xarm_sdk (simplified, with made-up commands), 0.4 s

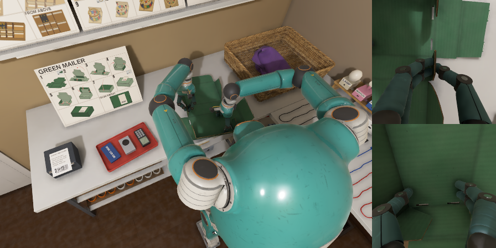R 396 -80 18, 1 1 -100, 98 -18 1, 87, tips 0 -52 145, 12 49 146, -12 54 146. L 518 73 58, -27 5 -96, 16 99 1, 0, tips 0 6 145, 12 -7 146, -12 -8 146. Base. Camera -119 346 936, 52 -22 -83, -37 -93 2
right.set_servo_cartesian([396.3, -79.7, 18.4, 179.5, -0.6, 79.9])
right.set_gripper_position(584)
right.move_thumb(0.0, -52.0, 145.2)
right.move_index(11.5, 49.2, 146.2)
right.move_middle(-11.5, 54.4, 146.2)
left.set_servo_cartesian([518.0, 72.8, 58.1, 179.4, -15.8, 170.8])
left.set_gripper_position(0)
left.move_thumb(0.0, 6.3, 144.8)
left.move_index(11.5, -7.3, 146.1)
left.move_middle(-11.5, -8.3, 146.1)
base.move(0.0, 0.0, 0.0)

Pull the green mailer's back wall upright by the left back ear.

right.set_servo_cartesian([394.2, -80.3, 5.2, 180.2, -0.4, 79.8])
right.set_gripper_position(579)
right.move_thumb(0.0, -51.1, 145.3)
right.move_index(11.5, 50.2, 146.9)
right.move_middle(-11.5, 53.2, 146.1)
left.set_servo_cartesian([500.3, 73.3, 58.4, 179.3, -3.6, 170.7])
left.move_thumb(0.0, -17.5, 130.1)
left.move_index(11.5, 10.9, 136.3)
left.move_middle(-11.5, 11.3, 136.2)
